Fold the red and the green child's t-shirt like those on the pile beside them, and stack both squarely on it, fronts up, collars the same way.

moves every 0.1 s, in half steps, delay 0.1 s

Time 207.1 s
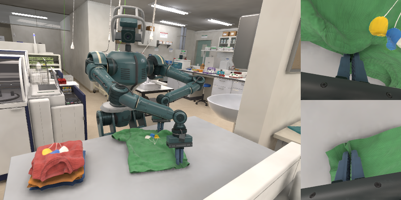C516 R543618417504597476401500483005e469546444 L526619494500600499401500483006e587541532

hold
hold
hold
hold
hold
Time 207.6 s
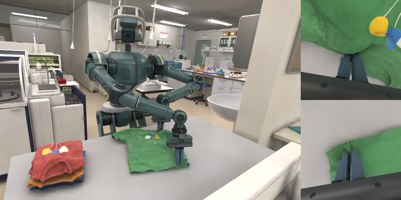C516 R543618417504597476401500483005e469546444 L526619494500600499401500483006e587541532

hold
hold
hold
hold
hold
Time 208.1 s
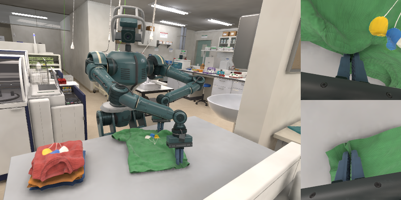C516 R543618417504597476401500483005e469546444 L526619494500600499401500483006e587541532

hold
hold
hold
hold
hold
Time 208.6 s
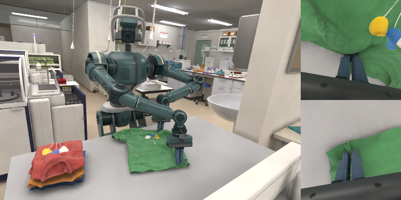C516 R543618417504597476401500483005e469546444 L526619494500600499401500483006e587541532

hold
hold
hold
hold
hold
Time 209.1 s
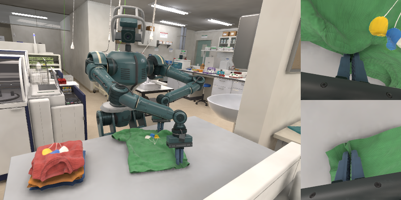C516 R543618417504597476401500483005e469546444 L526619494500600499401500483006e587541532

hold
hold
hold
hold
hold
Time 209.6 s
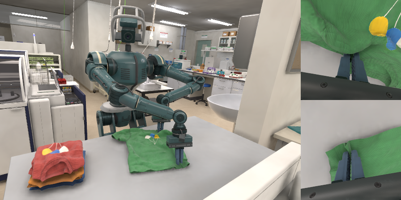C516 R543618417504597476401500483005e469546444 L526619494500600499401500483006e587541532

hold
hold
hold
hold
hold
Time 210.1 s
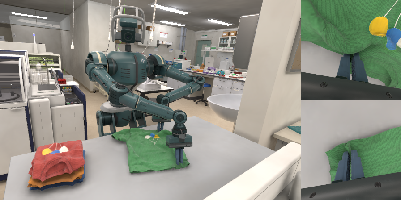C516 R543618417504597476401500483005e469546444 L526619494500600499401500483006e587541532

hold
hold
hold
hold
hold
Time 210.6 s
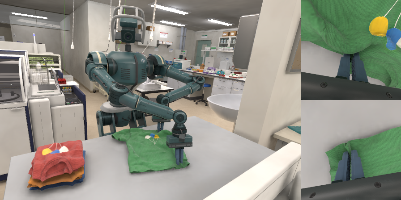C516 R543618417504597476401500483005e469546444 L526619494500600499401500483006e587541532

R498502498 L502500502
R498494498 L502492502
R499482496502498502500 L500480502502500500495
R499470496 L498468500500498500500
R497460495504498499500 L498462500500498500500
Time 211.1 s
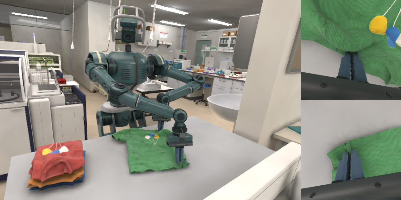C516 R542615416504597477402500482004e468544442 L527615494500600500402500483004e588539532

R497456495504498501500 L498458502
R497456495 L500456500500498500500
R497456495502500502500 L500454500
R494456493 L500456500502500500500
R492454494504504501500 L500456502502504500500
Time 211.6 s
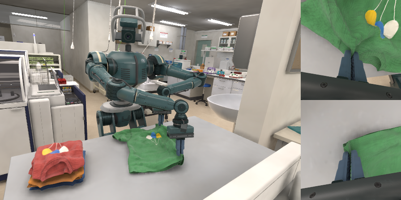C516 R541602414503598480402500482004e466538439 L526602494500600500402500482004e589533533

R492456494504506501500 L502456502500506500500
R492456494502506500500 L505456503500506500500
R492456494502506500500 L506456501500506500500e505468505
R492456492502506502500 L506458501500506500500
R490462492502504502500 L507462503500504500500
